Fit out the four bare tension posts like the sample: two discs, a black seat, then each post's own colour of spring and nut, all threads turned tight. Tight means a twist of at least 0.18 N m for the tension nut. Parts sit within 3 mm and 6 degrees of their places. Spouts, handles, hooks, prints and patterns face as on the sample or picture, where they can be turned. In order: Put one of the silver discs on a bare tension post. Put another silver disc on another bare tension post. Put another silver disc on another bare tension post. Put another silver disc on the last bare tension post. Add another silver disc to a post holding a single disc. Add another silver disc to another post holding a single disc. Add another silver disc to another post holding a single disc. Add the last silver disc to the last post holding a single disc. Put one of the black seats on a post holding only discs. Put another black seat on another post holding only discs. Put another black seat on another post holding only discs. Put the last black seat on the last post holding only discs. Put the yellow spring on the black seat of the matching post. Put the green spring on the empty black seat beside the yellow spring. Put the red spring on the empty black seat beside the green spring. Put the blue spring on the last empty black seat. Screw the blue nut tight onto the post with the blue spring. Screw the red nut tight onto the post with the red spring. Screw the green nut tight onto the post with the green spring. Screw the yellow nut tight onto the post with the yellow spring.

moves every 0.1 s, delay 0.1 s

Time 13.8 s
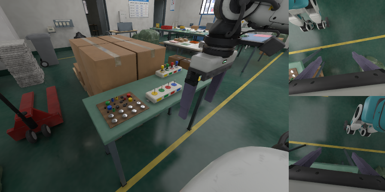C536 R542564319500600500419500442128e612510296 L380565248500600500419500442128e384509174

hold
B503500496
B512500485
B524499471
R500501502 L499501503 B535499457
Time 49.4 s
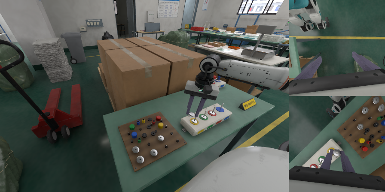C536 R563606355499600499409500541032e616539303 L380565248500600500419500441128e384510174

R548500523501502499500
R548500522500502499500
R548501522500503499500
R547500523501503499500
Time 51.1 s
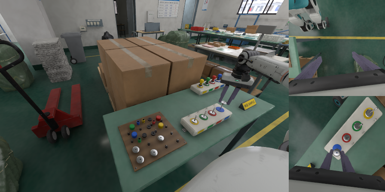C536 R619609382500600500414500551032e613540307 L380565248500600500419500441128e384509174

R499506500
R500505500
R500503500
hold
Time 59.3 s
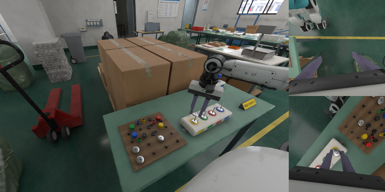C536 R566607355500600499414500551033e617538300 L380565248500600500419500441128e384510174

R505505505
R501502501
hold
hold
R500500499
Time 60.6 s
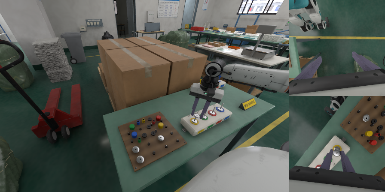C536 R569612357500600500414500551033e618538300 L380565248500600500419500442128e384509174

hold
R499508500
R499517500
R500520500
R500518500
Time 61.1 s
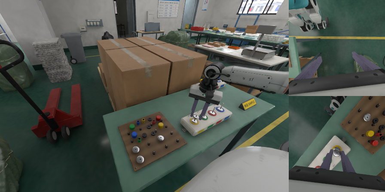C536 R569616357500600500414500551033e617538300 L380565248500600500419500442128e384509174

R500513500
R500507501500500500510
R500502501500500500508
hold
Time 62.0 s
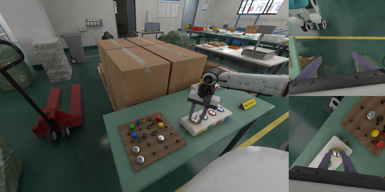C536 R569622357500600500414500551041e617539301 L380565248500600500419500441128e384509174

R498466499500498500503
R495465498500497500500
R484477493500494500500
R472492488500490500500
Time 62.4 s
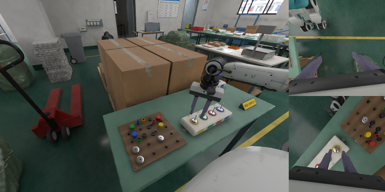C536 R568608356500600500413500549041e618538300 L380565248500600500419500441128e384509174

R463504484500489500500
R459511482499489500500
R457514481499489500500
R457515481500490500500
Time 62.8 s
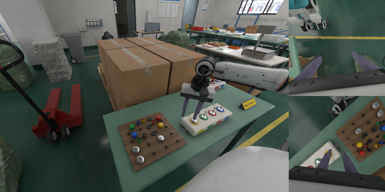C536 R553608350500600500406500534044e614540306 L380565248500600500419500441128e384509174

R458516482500490500500
R458516482500489501500e477508524
R458516482500489501500
R460515483500489501500
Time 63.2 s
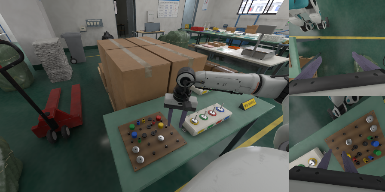C536 R534615341500600500402500518044e604544316 L380565248500600500419500442128e384509174

R470516486499490500500
R481514492500491500500
R491508496500494501500
hold
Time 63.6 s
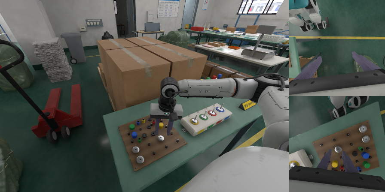C536 R521622335501600500400501503044e594549323 L380565248500600500419500441128e384509174

hold
R500500500500500500500
R500502500
R500512501
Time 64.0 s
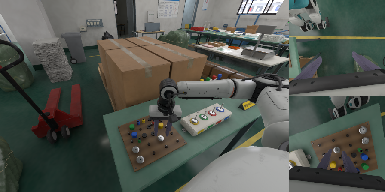C536 R520623335500600500400500501044e594549324 L380565248500600500419500442128e384510174

R501521501
R500519500
R500512500
hold
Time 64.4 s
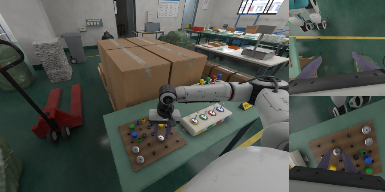C536 R520630335500600500400500501044e593551324 L380565248500600500419500441128e384510174

R500501500
hold
R500500500
R500500500500500500485
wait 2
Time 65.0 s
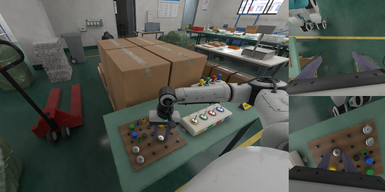C536 R520631335500600500400500501044e593551324 L380565248500600500419500441128e384510174

hold
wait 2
R500498500500500500493
R500488500500500500504
R501477501
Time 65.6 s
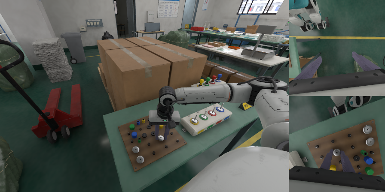C536 R520631335500600500400500501033e593551324 L380565248500600500419500441128e384510174

R509471504
R518471507
R529476513
R538483517
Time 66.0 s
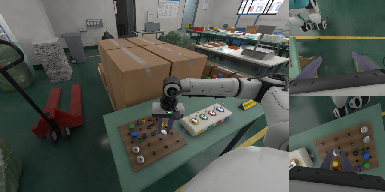C536 R524619337500600500400500501033e598547321 L380565248500600500419500441128e384510174

R543486520
R543486520
R543485520
R543486519
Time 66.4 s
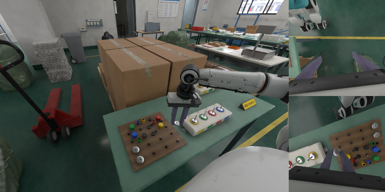C536 R542612345499600500400499501033e609542311 L380565248500600500419500442128e384510174

R543488520
R544492520
R545496520e511497485
R545499520e508499488
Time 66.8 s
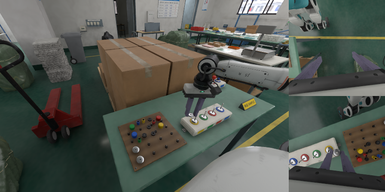C536 R561607354500600500400500501033e616539303 L380565248500600500419500441128e384510174

R544500520e506500491
R542502519
R531507514
R518511508
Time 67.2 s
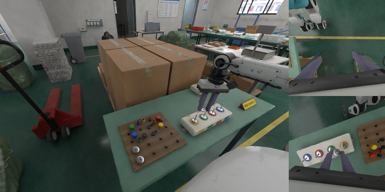C536 R580607363499600499400499501033e619538298 L380565248500600500419500442128e384510174

R508508504
hold
hold
hold
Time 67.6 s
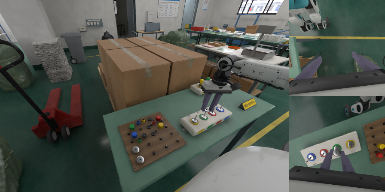C536 R585610365500600500400500501033e619538298 L380565248500600500419500441128e384510174

R499501500
R499503500
R499505499
R500506499
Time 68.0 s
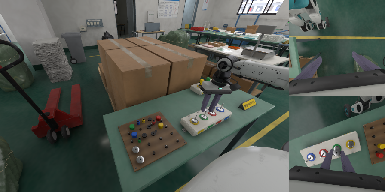C536 R585611365500600500400500501033e619538298 L380565248500600500419500441128e384510174

R500505500
hold
hold
hold
R501508500
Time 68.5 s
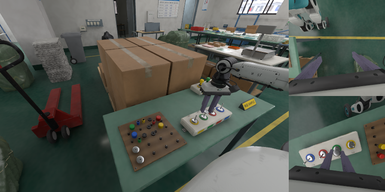C536 R585612365500600500400500501033e619538298 L380565248500600500419500441128e384510174

R501516500
R500520500
R500518500
R500513500
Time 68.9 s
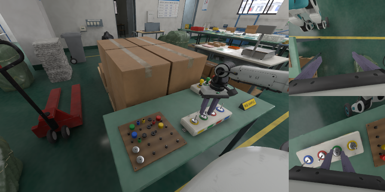C536 R585618365500600500400500501033e618538299 L380565248500600500419500442128e384510174

R500506500500500500510
R500502500500500500508
hold
hold
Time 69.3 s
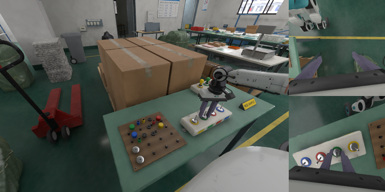C536 R585622365500600500400500501033e618538300 L380565248500600500419500441128e384510174

hold
hold
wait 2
R500487500
R500473500500500500503
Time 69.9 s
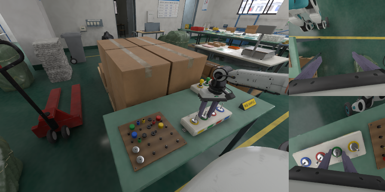C536 R585622365500600500400500501041e618538300 L380565248500600500419500441128e384510174

R498464499500501500500
R492464496500502500500
R479477490500503500500
R466492484500503500500
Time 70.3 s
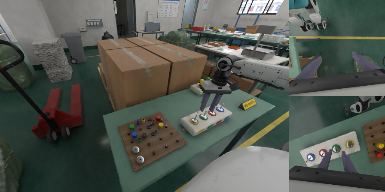C536 R584608364500600500400500502041e619538298 L380565248500600500419500441128e384510174

R458500481500503500500
R454502479499504500500
R453503478499504501500
R453505478499504501500
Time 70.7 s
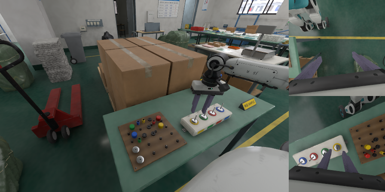C536 R566606356501600500400500508044e617538301 L380565248500600500419500441128e384509174

R453507478500504500500
R454509478500504500500
R454510479499504501500
R454510479499504501500
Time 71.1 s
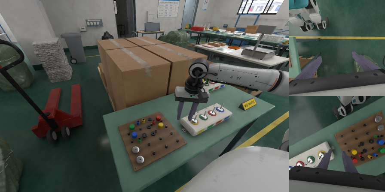C536 R546609346501600501401501514044e611541309 L380565248500600500419500441128e384509174

R454509478500504501500e473508526
R453509478500504500500e469507527
R453509479500504500500e464509527
R454510478500504501500e462511524
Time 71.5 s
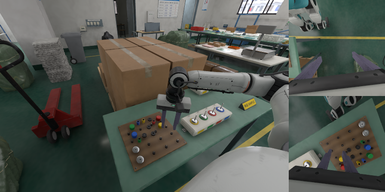C536 R525613336501600500402501520044e598545321 L380565248500600500419500441128e384509174

R454510479500504501500e459510522
R454509479500504501500e455510520
R454509479500504501500e454513516
R456510479500504501500e454513512
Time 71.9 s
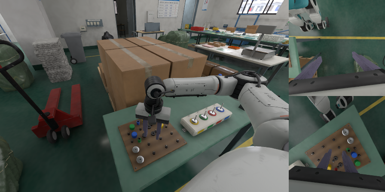C536 R505617327501600500403500526044e579550331 L380565248500600500419500441128e384509174

R466511484500503501500
R478512490500503500500
R489508495
R497502498500501501500
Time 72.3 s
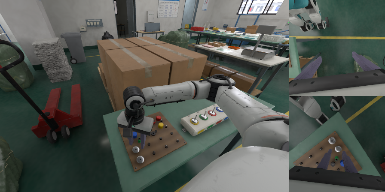C536 R490622319501600500405501531044e563555335 L380565248500600500419500441128e384510174

hold
hold
R500512501
R500523501
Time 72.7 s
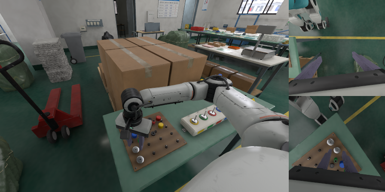C536 R489623319500600500405500532044e562555335 L380565248500600500419500442128e384510174

R501521501
R500512501
R500505500
hold
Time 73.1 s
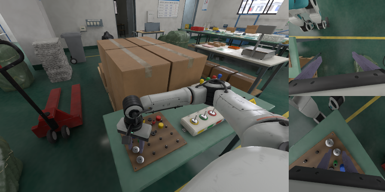C536 R489631319500600500405500532044e562559334 L380565248500600500419500441128e384510174

hold
R500500500500500500485
hold
hold
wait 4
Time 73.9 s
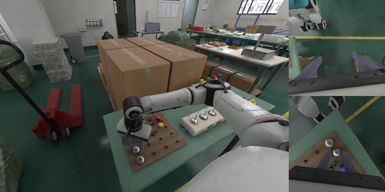C536 R489631319500600500405500532036e562559334 L380565248500600500419500441128e384510174

hold
R500492500
R500479500500500500495
R506472503
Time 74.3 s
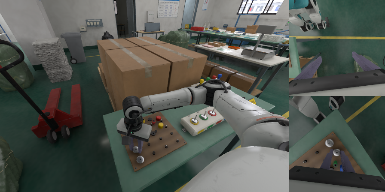C536 R489630319500600500405500532032e562558334 L380565248500600500419500441128e384510174

R515473507
R527478512
R539485518
R546491521
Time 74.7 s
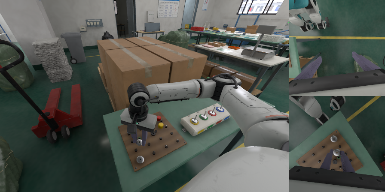C536 R495618322500600501405499532032e570553334 L380565248500600500419500442128e384510174

R547492522
R547492522
R547491522
R547491522
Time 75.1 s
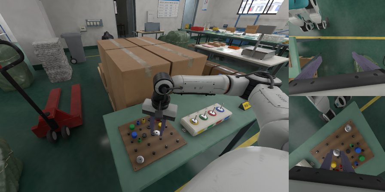C536 R516614332499600500405499532032e591548325 L380565248500600500419500441128e384510174

R547492522
R547492522
R547491522
R546491522
